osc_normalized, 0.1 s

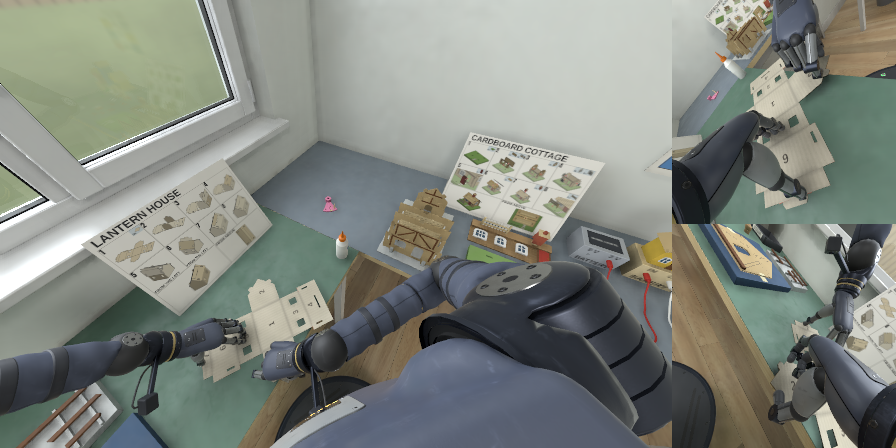R 259 34 17, 6 10 -99, 48 87 12, 30, tips 17 16 107, 16 78 107, 6 44 74, -10 40 66, -21 39 60. L 393 148 14, 1 -2 -100, -2 100 -2, 93, tips 15 8 124, 21 -100 126, 4 -101 124, -13 -102 122, -28 -101 104. Base. Camera 114 -41 692, 56 -34 -75, -52 -86 0

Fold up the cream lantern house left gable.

[0.020, -0.001, 0.056, 0.063, -0.030, 0.000, 0.40, 0.000, 0.000, 0.000, 0.000, 0.000, 0.000, 0.000, 0.000, 0.000, 0.000, 0.000, 0.000, 0.000, 0.000, 0.000, 0.000, 0.000, 0.000, 0.000, 0.000, 0.000, -0.62, 0.000, 0.012, -0.003, -0.003, -0.011, -0.003, 0.000, 0.000, 0.000, 0.000, 0.000, 0.000, 0.000, 0.000, 0.000, 0.000, 0.000, 0.000]
